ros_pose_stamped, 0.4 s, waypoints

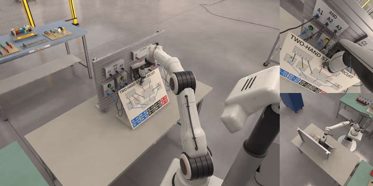R 619 -482 247, -8 3 -100, 98 -20 -9, 0, tips 21 54 176, 29 74 178, 5 74 177, -18 75 173, -39 83 155. Base. Camera 36 541 1093, 39 -68 -63, -87 -50 1
pose: {position: {x: 0.6192, y: -0.4817, z: 0.2466}, orientation: {x: -0.775, y: -0.631, z: 0.022, w: 0.038}}
gripper: {position: 0.0000}
thumb: {thumb_x: 0.0212, thumb_y: 0.0544, thumb_z: 0.1761}
index: {index_x: 0.0289, index_y: 0.0741, index_z: 0.1782}
middle: {middle_x: 0.0054, middle_y: 0.0738, middle_z: 0.1773}
ring: {ring_x: -0.0180, ring_y: 0.0745, ring_z: 0.1728}
little: {little_x: -0.0391, little_y: 0.0827, little_z: 0.1548}
base: {forward: 0.0000, left: 0.0000, turn_left: 0.000}

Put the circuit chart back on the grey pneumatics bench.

pose: {position: {x: 0.6280, y: -0.4836, z: 0.2428}, orientation: {x: -0.773, y: -0.633, z: 0.021, w: 0.032}}
thumb: {thumb_x: 0.0241, thumb_y: 0.0784, thumb_z: 0.1671}
index: {index_x: 0.0282, index_y: 0.0594, index_z: 0.1727}
middle: {middle_x: 0.0059, middle_y: 0.0679, middle_z: 0.1743}
ring: {ring_x: -0.0174, ring_y: 0.0707, ring_z: 0.1710}
little: {little_x: -0.0390, little_y: 0.0828, little_z: 0.1545}
base: {forward: 0.0000, left: 0.0001, turn_left: 0.000}
